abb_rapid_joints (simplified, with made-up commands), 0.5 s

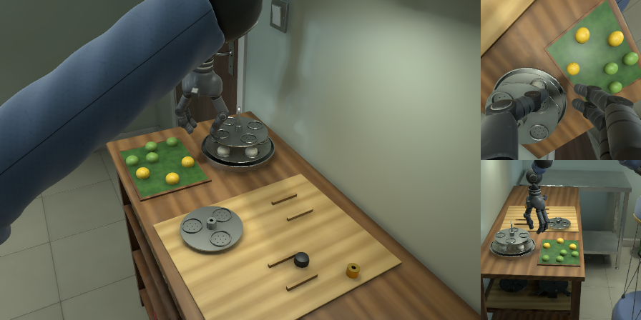R joints 119 12 -119 86 -69 30 43, 840 14 126, -1 2 -100, -50 87 2, 44, tips 0 -34 176, 15 33 178, -15 32 178. Torso joints 578. Base. Camera 160 -738 710, 62 54 -57, 68 -74 3
MoveAbsJ [118.7,12.4,-118.8,86.0,-68.7,29.9,42.5], v10, fine, tool0;
g_MoveTo 43.8;
Set_thumb [0.0,-34.0,176.3];
Set_index [15.2,32.6,178.0];
Set_middle [-15.2,32.0,177.8];
Set_torso [577.7];
Set_base [0.0,0.0,0.0];

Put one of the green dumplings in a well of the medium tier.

MoveAbsJ [117.8,9.8,-113.1,96.8,-68.3,25.2,56.6], v300, fine, tool0;
g_MoveTo 44.1;
Set_thumb [0.0,-34.2,176.3];
Set_index [15.2,33.1,178.2];
Set_middle [-15.2,31.4,178.0];
Set_base [-0.1,0.0,0.0];
